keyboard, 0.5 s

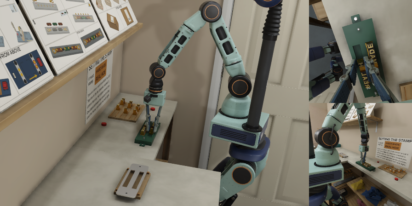R 66 796 1826, 1 100 0, -98 1 19, 21. Base. Camera 1665, 3 35 94, 100 -10 0

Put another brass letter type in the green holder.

> a2 r27 w8 z3
